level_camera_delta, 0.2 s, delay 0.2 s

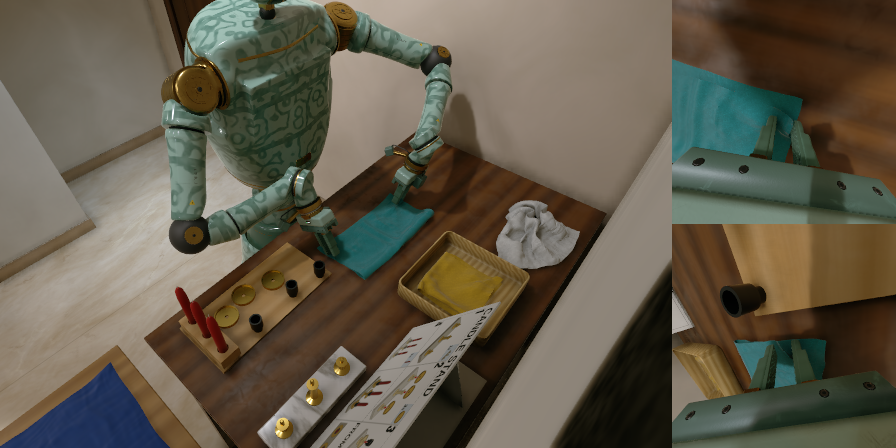R -33 873 744, 38 86 -35, -62 52 58, 22. L 172 875 953, -28 96 -1, 63 19 76, 22. Base. Camera 897, -2 72 69, 100 2 0

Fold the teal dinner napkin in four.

R490464499502495506511 L504482507502501494506
